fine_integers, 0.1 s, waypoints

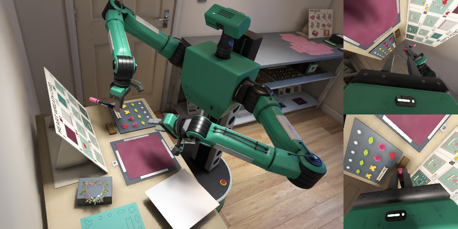R 547 -150 981, 10 -2 -99, 88 47 8, 15. L 528 65 1026, 13 -87 -47, 56 -33 76, 38. Base. Camera 1056 575 1666, -61 -50 -62, -71 69 14
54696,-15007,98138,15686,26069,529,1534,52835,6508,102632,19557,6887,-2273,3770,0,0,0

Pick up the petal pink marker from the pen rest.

54032,-16037,99299,9972,28226,298,0,53463,6145,102256,19568,6863,-2244,3770,-1,-1,1
